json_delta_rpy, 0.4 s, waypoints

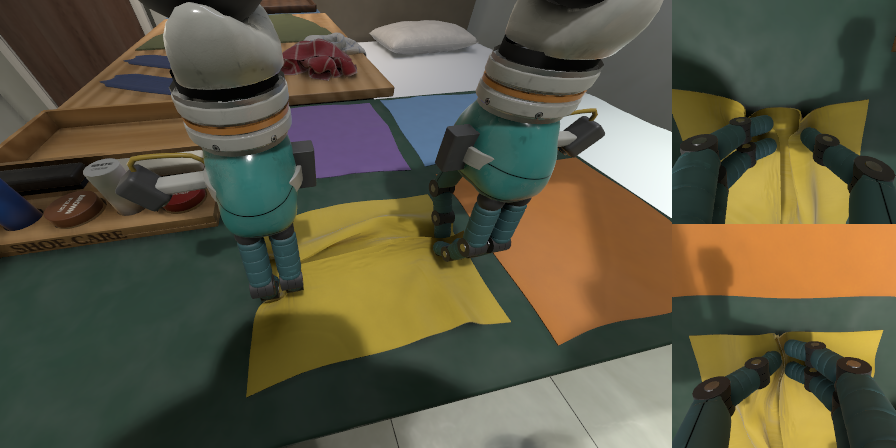R 334 -177 820, 1 0 -100, -100 0 -1, 1, tips 0 -10 146, 12 8 146, -12 8 146. L 340 9 817, 0 0 -100, 100 0 0, 23, tips 0 24 146, 12 -18 145, -12 -14 146. Base. Head -12 48. Camera 184 -16 1042, 65 -14 -74, -21 -98 0

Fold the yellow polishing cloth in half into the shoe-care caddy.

{"right": {"position": {"x": 0.8, "y": -0.3, "z": -0.1}, "rotation": {"roll": 0.0, "pitch": 0.1, "yaw": 0.0}, "grip": 0.00, "thumb": {"thumb_x": 0.0, "thumb_y": 0.3, "thumb_z": -0.4}, "index": {"index_x": 0.0, "index_y": -1.3, "index_z": -0.5}, "middle": {"middle_x": 0.0, "middle_y": -0.7, "middle_z": -0.4}}, "left": {"position": {"x": 2.1, "y": 0.5, "z": -3.8}, "rotation": {"roll": 0.1, "pitch": 0.1, "yaw": 0.0}, "grip": 0.39, "thumb": {"thumb_x": 0.0, "thumb_y": 25.4, "thumb_z": 0.3}, "index": {"index_x": 0.0, "index_y": -1.7, "index_z": 0.6}, "middle": {"middle_x": 0.0, "middle_y": -1.0, "middle_z": 0.0}}}
